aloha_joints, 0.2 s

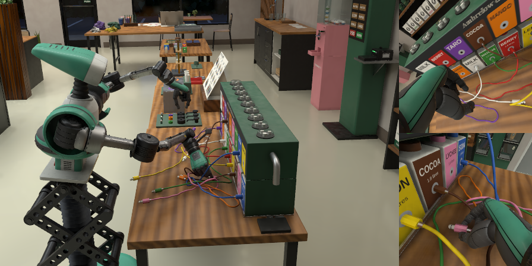R joints 77 -10 -90 51 30 -105 161, 591 25 17, 48 -3 -87, 0 -100 3, 3, tips 12 35 125, 16 59 126, 6 45 63, -10 43 55, -22 42 51. L joints 96 84 -67 123 73 -83 49, 471 331 263, 0 0 -100, -98 -18 0, 13, tips 15 -27 124, 15 -67 126, 6 -44 74, -10 -40 66, -21 -39 60. Torso joints 228. Base. Camera 452 -1653 875, 5 93 -36, 100 -6 -2
[1.671, 1.460, -1.165, 2.144, 1.277, -1.449, 0.847, 0.14, 0.015, -0.027, 0.124, 0.015, -0.067, 0.126, 0.006, -0.044, 0.074, -0.010, -0.040, 0.066, -0.021, -0.039, 0.060, 1.342, -0.178, -1.563, 0.898, 0.529, -1.836, 2.803, 0.03, 0.012, 0.035, 0.125, 0.016, 0.059, 0.126, 0.006, 0.045, 0.063, -0.010, 0.043, 0.055, -0.022, 0.042, 0.051, 0.228, 0.000, 0.000, 0.000]

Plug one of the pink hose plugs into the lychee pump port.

[1.672, 1.458, -1.165, 2.142, 1.277, -1.451, 0.847, 0.14, 0.015, -0.027, 0.124, 0.015, -0.067, 0.125, 0.006, -0.044, 0.074, -0.010, -0.041, 0.066, -0.021, -0.039, 0.060, 1.341, -0.177, -1.564, 0.896, 0.529, -1.832, 2.801, 0.00, 0.018, 0.069, 0.110, 0.022, 0.028, 0.111, 0.006, 0.045, 0.063, -0.010, 0.043, 0.056, -0.021, 0.041, 0.051, 0.227, 0.000, 0.000, 0.000]
